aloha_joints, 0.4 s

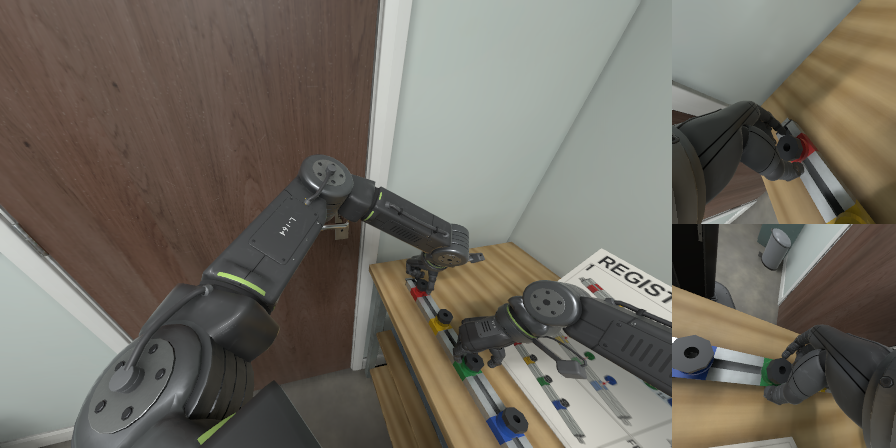R joints 91 17 -105 84 117 -63 -64, 471 19 53, 10 -17 -98, -52 83 -20, 29, tips 13 10 104, 13 68 105, 5 36 62, -8 34 55, -18 32 50. L joints 104 29 -125 88 79 -72 116, 581 192 54, -11 -16 -98, -57 -79 20, 29, tips 13 -10 104, 12 -68 105, 5 -36 63, -9 -34 55, -18 -33 50. Torso joints 679. Base. Camera 117 63 547, 57 59 -57, 71 -70 0
[1.820, 0.511, -2.180, 1.537, 1.376, -1.259, 2.021, 0.36, 0.013, -0.010, 0.104, 0.012, -0.068, 0.105, 0.005, -0.036, 0.063, -0.009, -0.034, 0.055, -0.018, -0.033, 0.050, 1.596, 0.295, -1.836, 1.467, 2.037, -1.094, -1.119, 0.36, 0.013, 0.010, 0.104, 0.013, 0.068, 0.105, 0.005, 0.036, 0.062, -0.008, 0.034, 0.055, -0.018, 0.032, 0.050, 0.679, 0.000, 0.000, 0.000]

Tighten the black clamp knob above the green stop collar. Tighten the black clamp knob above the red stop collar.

[1.845, 0.429, -2.242, 1.459, 1.513, -1.312, 2.213, 0.04, 0.013, -0.021, 0.103, 0.013, -0.057, 0.104, 0.005, -0.036, 0.062, -0.009, -0.034, 0.054, -0.018, -0.033, 0.050, 1.578, 0.240, -1.815, 1.379, 2.089, -1.233, -1.420, 0.04, 0.013, 0.020, 0.105, 0.013, 0.058, 0.105, 0.005, 0.036, 0.061, -0.008, 0.034, 0.055, -0.017, 0.032, 0.050, 0.679, 0.000, 0.000, 0.000]
